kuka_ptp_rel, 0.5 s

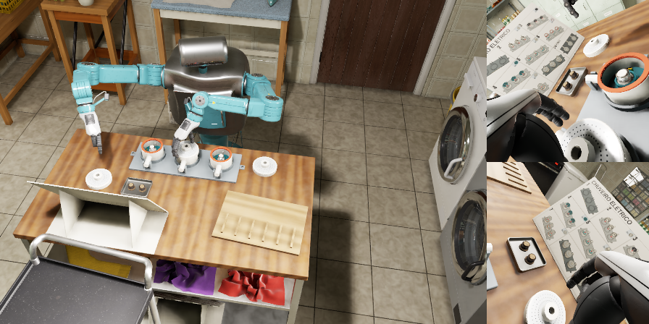R joints 141 59 -96 85 102 -73 2, 638 -330 151, 0 0 -100, 90 44 0, 47, tips 15 5 125, 15 89 125, 6 43 75. L joints 131 23 -86 110 78 -75 63, 539 -12 90, 0 0 -100, -87 49 0, 88, tips 16 5 124, 21 -99 125, 4 -98 126. Torso joints 85. Base. Camera 1863 406 1418, -69 -9 -72, -15 99 2

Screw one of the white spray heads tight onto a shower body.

R: GRIP(46.8)
L: PTP_REL {A1 3.86, A2 -5.37, A3 -1.84, A4 1.44, A5 -1.52, A6 -13.13, A7 26.07}
L: GRIP(56.5)
L: SET_thumb({thumb_x -0.3, thumb_y -19.1, thumb_z 0.3})
L: SET_index({index_x 0.0, index_y 17.6, index_z 0.1})
L: SET_middle({middle_x 0.0, middle_y 16.6, middle_z 0.0})
